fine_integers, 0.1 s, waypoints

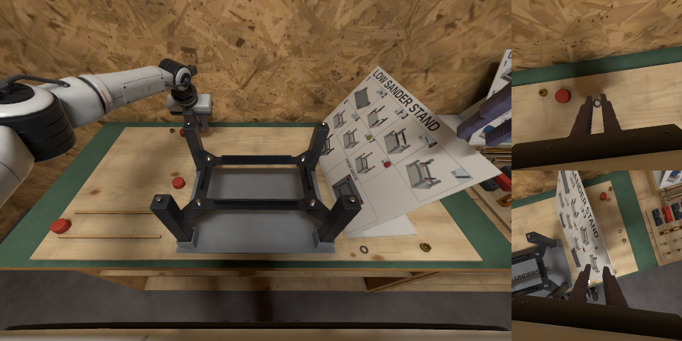R 377 -349 323, 23 -7 -97, -42 -91 -3, 27. L 728 203 62, 38 0 -92, 0 -100 0, 18. Base. Head 0 50. Camera 147 0 505, 64 0 -77, 0 -100 0
37743,-34909,32282,30207,-6789,3789,2701,72845,20333,6223,-30806,30,-6132,1797,0,0,0,11,8735

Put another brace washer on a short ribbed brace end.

37763,-34906,32265,30207,-6786,3789,2701,72802,20344,6825,-30858,234,-6029,1619,-1,3,-5,42,8721
